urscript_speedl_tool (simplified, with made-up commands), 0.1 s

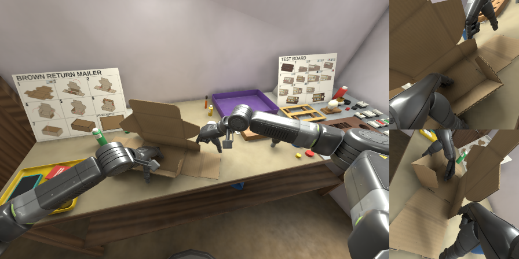R 65 502 416, 6 100 8, -94 3 35, 68, tips 15 -11 123, 15 102 125, 6 43 75, -10 40 66, -21 39 60. L -151 522 325, 8 100 -1, -26 1 -97, 96, tips 15 12 123, 21 -104 125, 4 -107 125, -13 -107 122, -28 -105 102. Base. Camera 540, 1 69 73, 100 -2 0

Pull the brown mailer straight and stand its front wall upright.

right: speedl(in_tool([-0.047, -0.185, 0.001, 0.00, 0.02, 0.09]), a=5)
right: rq_move(75)
right: set_thumb([0.000, 0.000, 0.000])
right: set_index([0.000, 0.000, 0.000])
right: set_middle([0.000, 0.000, 0.000])
right: set_ring([0.000, 0.000, 0.000])
right: set_little([0.000, 0.000, 0.000])
left: speedl(in_tool([-0.003, 0.002, 0.000, 0.00, 0.00, 0.00]), a=5)
left: rq_move(0)
left: set_thumb([0.000, 0.000, 0.000])
left: set_index([0.000, 0.000, 0.000])
left: set_middle([0.000, 0.000, 0.000])
left: set_ring([0.000, 0.000, 0.000])
left: set_little([0.000, 0.000, 0.000])
set_base([0.000, 0.000, 0.00])
